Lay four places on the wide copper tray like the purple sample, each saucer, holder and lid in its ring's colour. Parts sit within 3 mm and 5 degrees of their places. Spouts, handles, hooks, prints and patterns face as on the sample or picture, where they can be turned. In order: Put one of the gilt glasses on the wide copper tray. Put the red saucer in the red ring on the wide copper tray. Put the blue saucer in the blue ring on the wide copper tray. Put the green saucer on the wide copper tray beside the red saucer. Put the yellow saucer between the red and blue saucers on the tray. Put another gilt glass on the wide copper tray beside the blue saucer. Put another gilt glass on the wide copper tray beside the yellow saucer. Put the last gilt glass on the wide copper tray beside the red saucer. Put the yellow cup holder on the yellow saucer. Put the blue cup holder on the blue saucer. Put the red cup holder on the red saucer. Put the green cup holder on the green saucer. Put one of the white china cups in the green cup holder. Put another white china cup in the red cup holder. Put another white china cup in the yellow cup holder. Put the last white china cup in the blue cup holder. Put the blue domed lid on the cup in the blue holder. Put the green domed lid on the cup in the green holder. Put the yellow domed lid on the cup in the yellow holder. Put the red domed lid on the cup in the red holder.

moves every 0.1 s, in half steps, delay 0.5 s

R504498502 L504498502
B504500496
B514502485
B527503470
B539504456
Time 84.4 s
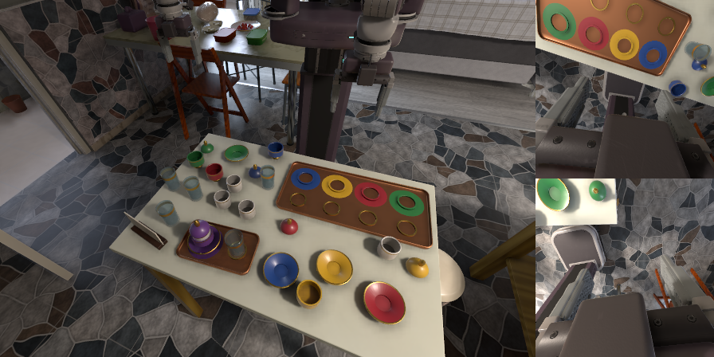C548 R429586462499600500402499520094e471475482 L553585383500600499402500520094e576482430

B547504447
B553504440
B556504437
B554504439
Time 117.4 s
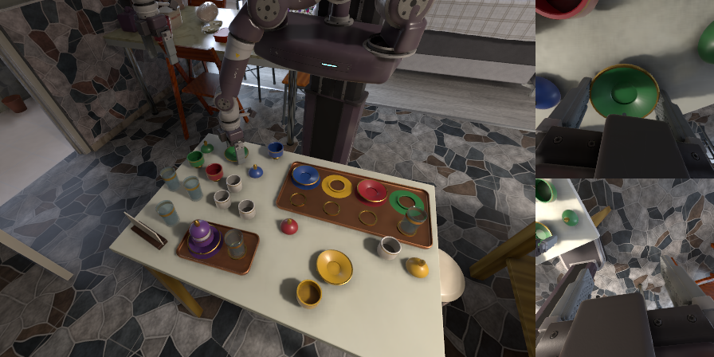C548 R410586467499600500417499555094e456475470 L466654421500600500453500588088e502536421

L508452497500490500500
L524430492500480500500
L541418485498472499500
L565428475498468499500
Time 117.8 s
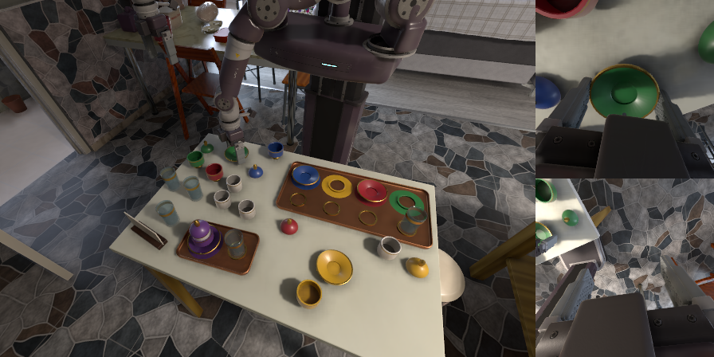C548 R410586467499600500417499555094e456475470 L466654421500600500453500588088e502536421

L584448467501466498500
L596468462501466498500
L601482460499468497500
L604492459498468499500
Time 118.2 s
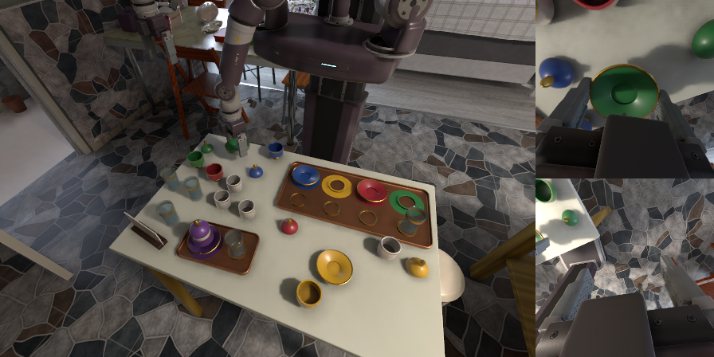C548 R410586467499600500417499555094e456475470 L469642420499600500443499582088e503526421

L604496459498466499500
Re500502500 L604498459501466498500e522488453
L604498459501466498500
L604500459500466500500
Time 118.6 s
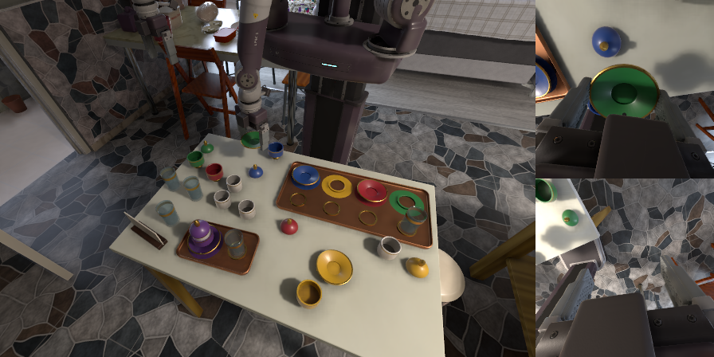C548 R410586466499600500417499555094e456475470 L487632412499600500424499565088e509510415

L604498459498466499500
L604498459499466497500
L601500460499466497500
L603500461498466499500
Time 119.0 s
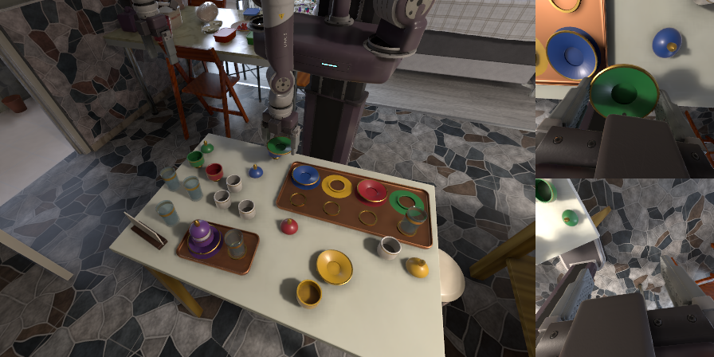C548 R410586467499600500417499555094e456475470 L507632404499600500412500547088e515505406

L603498461498466499500
L602498462498468499500
L603500461499468497500
L601500460499466497500
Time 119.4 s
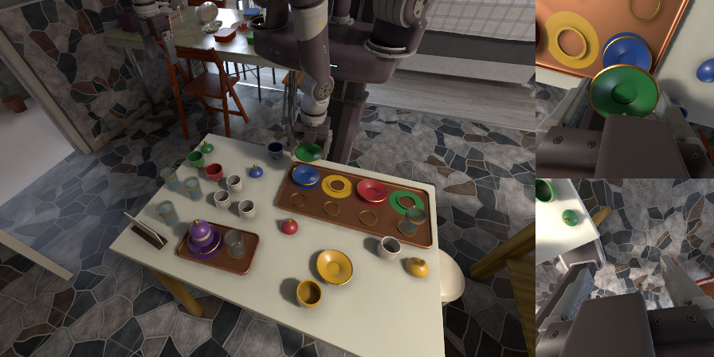C548 R410586467499600500417499555094e456475470 L532632393500600501402499520088e524505391

L601500460499466497500
L601500460499466497500
L601500460499466497500
L601504460499466497500
